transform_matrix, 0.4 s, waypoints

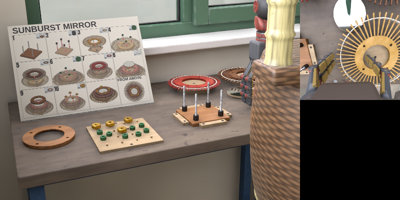R 462 -65 36, 0 0 -100, 9 -100 0, 103. Camera -647 569 474, 92 -23 -33, -25 -97 -3
matrix: 0.996 0.094 0.002 0.462 0.094 -0.996 -0.002 -0.065 0.002 0.002 -1.000 0.036; gripper: 0.103

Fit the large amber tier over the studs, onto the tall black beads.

matrix: 0.995 0.099 0.000 0.462 0.099 -0.995 -0.005 -0.065 0.000 0.005 -1.000 0.039; gripper: 0.104
